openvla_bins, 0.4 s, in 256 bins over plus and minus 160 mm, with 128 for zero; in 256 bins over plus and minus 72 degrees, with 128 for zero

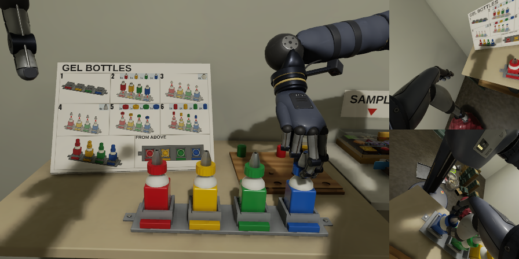R 199 67 551, -1 95 31, 12 31 -94, 28, tips 15 25 124, 24 68 125, 7 68 125, -10 40 59, -21 40 53. L -180 -64 279, -2 95 31, 75 22 -62, 96, tips 15 12 123, 21 -106 124, 4 -106 125, -13 -107 122, -28 -104 102. Base. Camera 351, 2 -95 -31

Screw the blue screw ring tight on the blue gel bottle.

128 129 128 127 202 151 35 128 128 128 128 128 128 128 128 128 128 129 127 128 129 127 128 128 128 128 128 128 255 128 128 128 128 128 128 128 128 128 128 128 128 128 128 128 128 128 128
